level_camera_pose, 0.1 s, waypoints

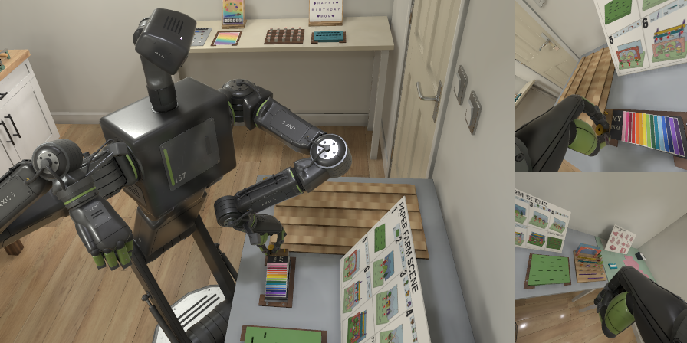R -295 649 565, 0 100 0, 69 0 -72, 0, tips 21 44 80, 18 46 124, 6 44 74, -10 40 66, -22 38 60. L -34 998 883, 1 100 -1, -86 0 -50, 12, tips 16 -33 124, 23 -52 123, 6 -68 125, -10 -43 56, -22 -42 51. Base. Camera 1069, -5 63 78, 100 7 0
R426662391500600500569500428000t500500500i500500500m500500500r500500500l500500500 L491750471501600499414500450012t500500500i500500500m500500500r500500500l500500500 B500500500

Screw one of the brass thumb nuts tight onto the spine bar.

Ri499502500 L492750471501600499462500408027t500505500i501481502m500498500r500502508l501503507 B501500500
